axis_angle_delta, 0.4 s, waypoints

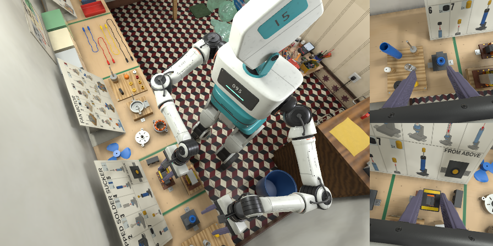R 570 21 939, 43 -12 -90, -25 -97 1, 42. L 553 308 970, 42 -10 -90, -24 -97 0, 76. Camera 647 179 1887, -31 -27 -91, -74 67 6

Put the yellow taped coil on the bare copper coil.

right position: 0.2 0.4 -6.5; rotation: 0.59 -0.32 0.74 0.7; gripper: 3.2
left position: 0.0 0.0 0.0; rotation: -0.91 -0.17 -0.38 0.1
